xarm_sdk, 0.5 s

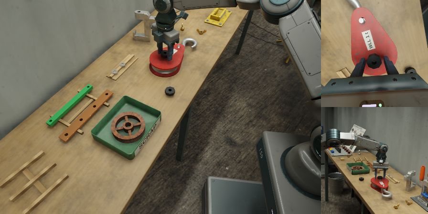R 528 -439 71, -1 -1 -100, -73 69 0, 50. Camera 465 313 639, 7 -63 -77, -99 -12 1
arm.set_servo_cartesian([528.2, -439.3, 71.1, -179.9, -1.1, -133.4])
arm.set_gripper_position(388)

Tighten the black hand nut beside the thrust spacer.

arm.set_servo_cartesian([527.5, -440.1, 70.9, -180.9, -0.6, -77.6])
